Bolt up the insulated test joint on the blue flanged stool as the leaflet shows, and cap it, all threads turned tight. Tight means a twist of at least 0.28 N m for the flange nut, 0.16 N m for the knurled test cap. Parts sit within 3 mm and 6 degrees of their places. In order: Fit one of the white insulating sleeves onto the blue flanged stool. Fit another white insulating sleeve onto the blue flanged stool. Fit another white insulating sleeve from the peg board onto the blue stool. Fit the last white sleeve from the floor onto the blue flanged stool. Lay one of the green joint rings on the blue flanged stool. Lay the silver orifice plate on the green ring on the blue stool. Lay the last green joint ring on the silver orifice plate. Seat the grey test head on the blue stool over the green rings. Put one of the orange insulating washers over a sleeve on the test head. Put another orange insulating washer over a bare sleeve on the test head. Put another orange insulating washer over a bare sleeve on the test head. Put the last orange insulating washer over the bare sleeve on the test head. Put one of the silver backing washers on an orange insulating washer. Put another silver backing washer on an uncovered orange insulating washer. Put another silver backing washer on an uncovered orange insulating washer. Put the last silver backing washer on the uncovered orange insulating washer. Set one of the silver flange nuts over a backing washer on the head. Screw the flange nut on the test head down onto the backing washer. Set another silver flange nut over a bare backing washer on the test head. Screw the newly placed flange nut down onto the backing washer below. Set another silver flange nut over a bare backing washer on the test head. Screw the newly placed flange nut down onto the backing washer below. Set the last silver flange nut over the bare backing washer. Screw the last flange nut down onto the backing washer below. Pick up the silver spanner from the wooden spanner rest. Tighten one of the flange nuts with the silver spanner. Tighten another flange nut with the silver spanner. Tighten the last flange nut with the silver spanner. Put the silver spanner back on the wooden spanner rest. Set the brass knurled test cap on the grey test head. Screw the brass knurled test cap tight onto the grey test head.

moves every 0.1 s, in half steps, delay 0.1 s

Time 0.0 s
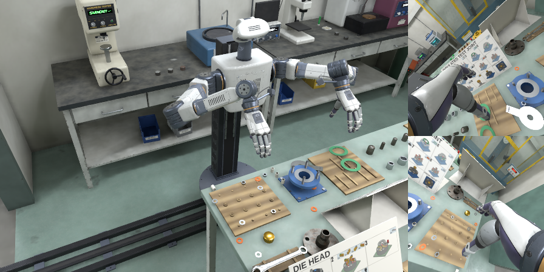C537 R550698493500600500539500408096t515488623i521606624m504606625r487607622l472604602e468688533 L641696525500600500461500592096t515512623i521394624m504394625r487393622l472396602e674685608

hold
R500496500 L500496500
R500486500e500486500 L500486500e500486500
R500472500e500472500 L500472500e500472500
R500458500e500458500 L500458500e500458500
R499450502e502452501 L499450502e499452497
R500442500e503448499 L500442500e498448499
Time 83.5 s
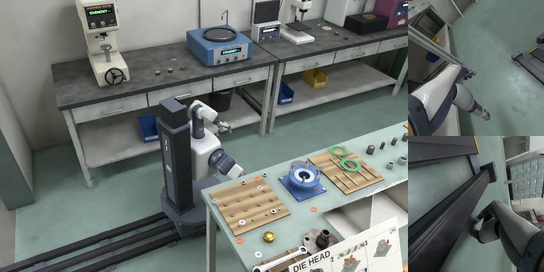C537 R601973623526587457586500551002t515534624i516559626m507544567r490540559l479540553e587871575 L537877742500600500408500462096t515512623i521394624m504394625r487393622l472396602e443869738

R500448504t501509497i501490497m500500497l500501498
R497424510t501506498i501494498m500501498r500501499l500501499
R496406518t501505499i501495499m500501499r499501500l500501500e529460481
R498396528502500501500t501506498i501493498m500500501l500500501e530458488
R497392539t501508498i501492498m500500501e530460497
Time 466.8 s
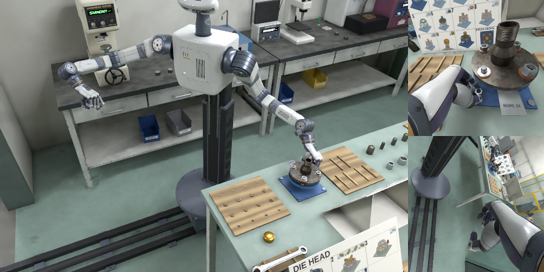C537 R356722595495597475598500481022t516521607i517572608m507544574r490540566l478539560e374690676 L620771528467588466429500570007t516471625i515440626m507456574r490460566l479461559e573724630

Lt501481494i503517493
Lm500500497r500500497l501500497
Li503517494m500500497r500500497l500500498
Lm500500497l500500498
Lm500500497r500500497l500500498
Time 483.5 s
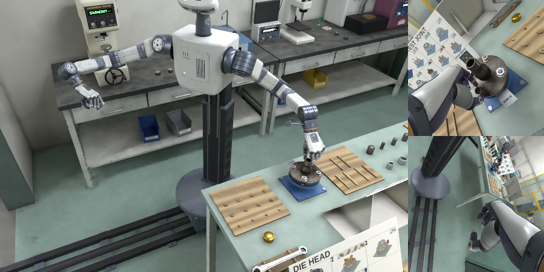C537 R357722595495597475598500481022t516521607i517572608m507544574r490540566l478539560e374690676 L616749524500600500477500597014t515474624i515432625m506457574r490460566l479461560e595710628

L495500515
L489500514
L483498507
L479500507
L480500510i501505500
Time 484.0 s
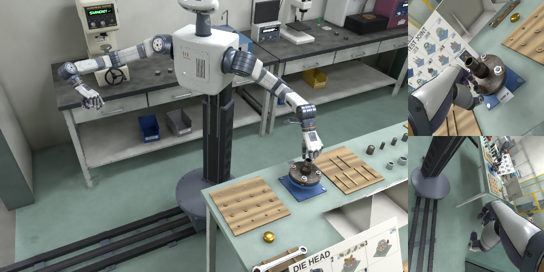C537 R357722595495597475598500480022t516521607i517572608m507544574r490540566l478539560e374690676 L614749527500600500476500597016t515474624i514428626m506457574r490460566l479461560e594710630

L485500517i501506500
L491500523i501508499
L499502524i501509499
L508502526i501510498
L516502523i500509498
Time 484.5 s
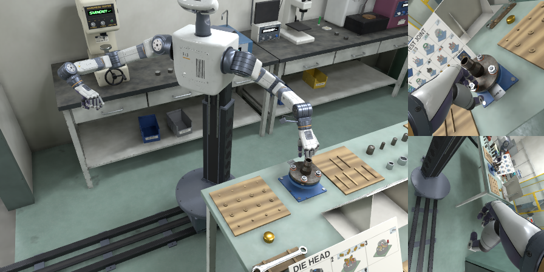C537 R356722595495597475598500480022t516521607i517572608m507544574r490540566l478539560e374690676 L611749530500600500477500597015t515474624i516431626m506457574r490460566l479461560e591709635

L523502518
L525500508
L524500501i499498501
L521500493i499495501
L519500487i499493501
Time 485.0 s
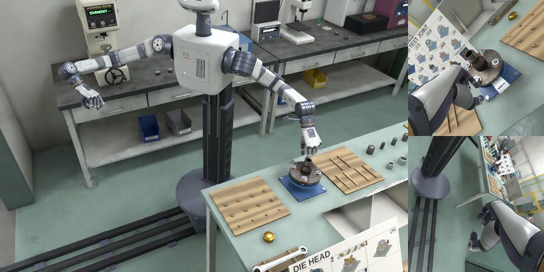C537 R357722595495597475598500481022t516521607i517572608m507544574r490540566l478539560e374690675 L616749533500600500477500597011t515474624i516438624m506457574r490460566l479461560e592707636

L513500482i499493501
L510500480i499495501
L499502479i499496501
L492500480
L485500484i500501500
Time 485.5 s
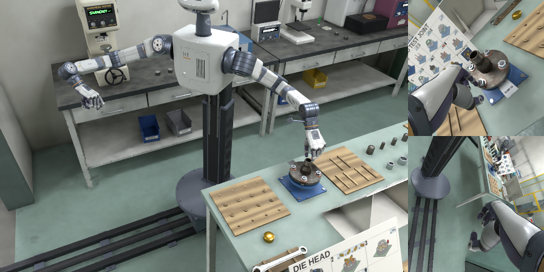C537 R357722595495597475598500481022t516521607i517572608m507544574r490540566l478539560e374690676 L618749529500600500477500597015t515474624i515430626m506457574r490460566l479461560e595708632

L481500489
L478500494i501502499
L475500497i501503499
L478500505i501504499
L481500513i501505499
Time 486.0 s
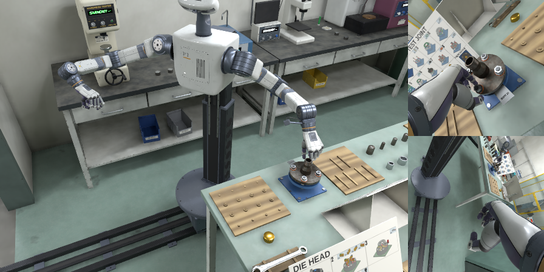C537 R357722595495597475598500481022t516521607i517572608m507544574r490540566l478539560e374690676 L614749526500600500476500597016t515474624i515429626m506457574r490460566l479461560e594710631

L484500519i501506499
L491500523
L499500524i500508499
L508500526i500508499
L516500523i500507499
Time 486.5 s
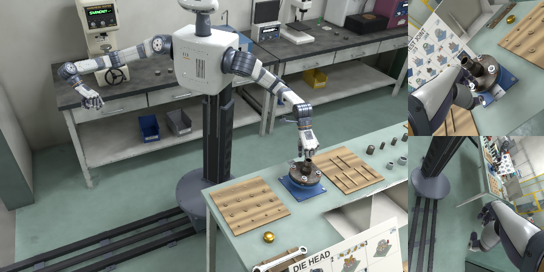C537 R356722595495597475598500480022t516521607i517572608m507544574r490540566l478539560e374690676 L611749530500600500477500597015t515474624i516430626m506457574r490460566l479461560e591709634

L524502518i499504499
L527502509i499500500
L526502501i499497500
L521500493i499495501
L519500489i499494501
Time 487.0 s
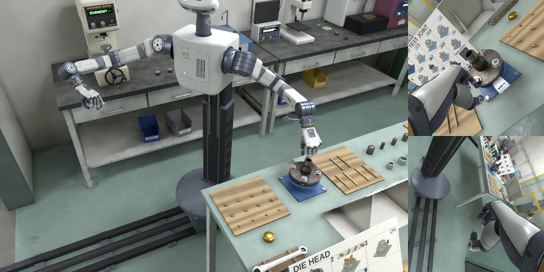C537 R357722595495597475598500481022t516521607i517572608m507544574r490540566l478539560e374690676 L616749533500600500477500597011t515474624i516438624m506457574r490460566l479461560e592707636

L513500482i499495501
L510500480i499495501
L499500479
L492500480i500498500
L485500484i500501500
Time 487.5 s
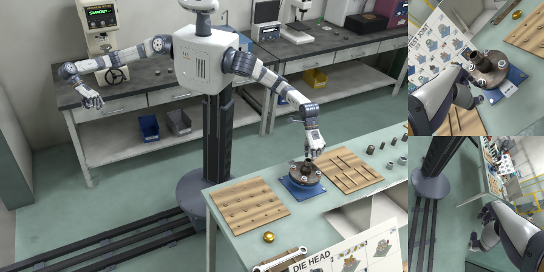C537 R357722595495597475598500481022t516521607i517572608m507544574r490540566l478539560e374690676 L618749529500600500477500597015t515474624i514431626m506457574r490460566l479461560e595708632

L482500487
L487500485
L494500484i501503499
L502500487i501503499
Li500501500
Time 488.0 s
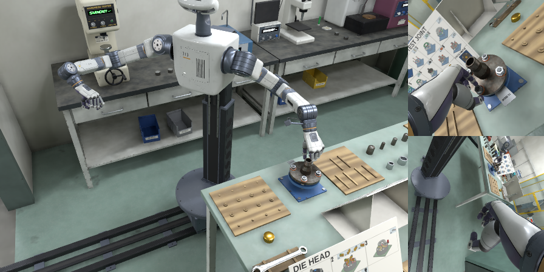C537 R356722595495597475598500481022t516521607i517572608m507544574r490540566l478539560e374690676 L616749525500600500477500597014t515474624i515432625m506457574r490460566l479461560e596709629

hold
hold
hold
L498500508
L496500513
L489500513
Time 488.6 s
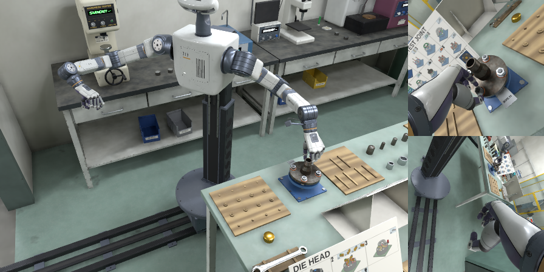C537 R357722595495597475598500480022t516521607i517572608m507544574r490540566l478539560e374690675 L616750525500600500477500597014t515474624i515432626m506457574r490460566l479461560e595709630

L483498507
L480500508
L481500511i501504499
L485500517
L491500523i501507498
